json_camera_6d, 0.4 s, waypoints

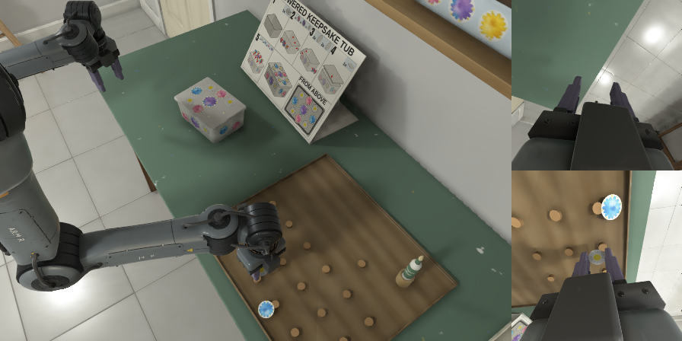R 13 225 909, 1 59 81, -81 48 -34, 31. L -425 -262 1151, 2 59 81, -63 63 -45, 56. Base. Camera 923, -1 -59 -81
{"right": {"position": [0.013, 0.225, 0.909], "rotation": [0.589, 0.647, -0.484, -0.808, 0.480, -0.341], "gripper": 0.031}, "left": {"position": [-0.425, -0.262, 1.151], "rotation": [0.776, 0.503, -0.381, -0.631, 0.634, -0.447], "gripper": 0.056}, "base": [0.000, 0.000, 0.000]}

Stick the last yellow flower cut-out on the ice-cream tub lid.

{"right": {"position": [-0.036, 0.097, 0.959], "rotation": [0.788, 0.500, -0.359, -0.616, 0.631, -0.472], "gripper": 0.028}, "left": {"position": [-0.425, -0.262, 1.151], "rotation": [0.776, 0.503, -0.380, -0.631, 0.634, -0.447], "gripper": 0.056}, "base": [0.000, 0.000, 0.000]}
